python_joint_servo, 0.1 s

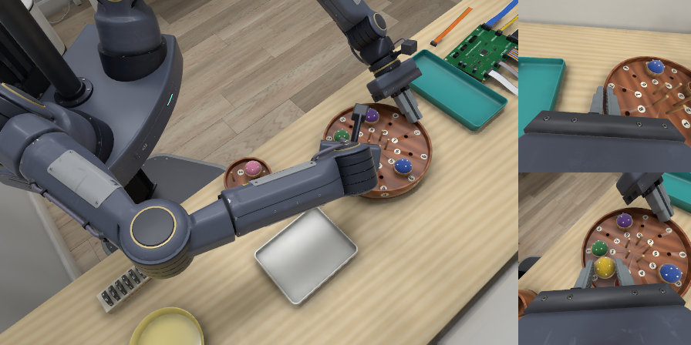R joints 19 89 66 57 127 -63 -70, 602 42 73, -9 67 -74, 99 13 0, 38. L joints 22 71 14 63 58 22 62, 735 180 47, 65 -53 -54, -63 -78 0, 5. Torso joints 523. Camera 611 -417 760, -22 45 -87, 95 29 -10
right.servo_j([0.328, 1.559, 1.148, 1.000, 2.224, -1.099, -1.221])
right.gripper.move(0.038)
left.servo_j([0.383, 1.245, 0.245, 1.098, 1.010, 0.384, 1.074])
left.gripper.move(0.005)
torso.move(0.523)

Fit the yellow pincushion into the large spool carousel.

right.servo_j([0.330, 1.567, 1.145, 0.996, 2.221, -1.095, -1.227])
right.gripper.move(0.029)
left.servo_j([0.385, 1.247, 0.254, 1.101, 1.018, 0.370, 1.067])
left.gripper.move(0.000)
